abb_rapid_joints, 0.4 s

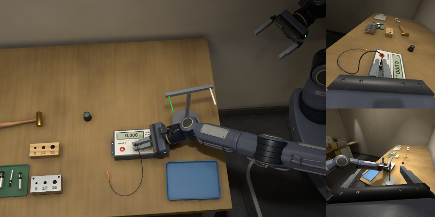R joints 30 -45 -20 140 56 61 74, 280 -270 1191, 89 40 -22, 41 -91 1, 110. L joints -23 94 13 38 59 -36 108, 775 -134 868, 91 -6 -42, -4 -100 8, 8. Torso joints 529. Camera 831 564 2423, -10 -47 -88, -98 20 1
T_ROB_R: MoveAbsJ [29.9,-45.1,-19.9,139.6,56.3,60.9,74.0], vmax, fine, tool0;
T_ROB_R: g_MoveTo 110.0;
T_ROB_L: MoveAbsJ [-22.7,93.5,13.2,37.6,58.5,-35.6,108.1], vmax, fine, tool0;
T_ROB_L: g_MoveTo 8.0;
Set_torso [528.6];

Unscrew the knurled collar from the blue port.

T_ROB_R: MoveAbsJ [29.9,-45.2,-20.0,139.5,56.2,61.0,74.0], vmax, fine, tool0;
T_ROB_L: MoveAbsJ [-25.6,99.1,16.5,27.0,65.8,-43.2,104.3], vmax, fine, tool0;
T_ROB_L: g_MoveTo 0.1;
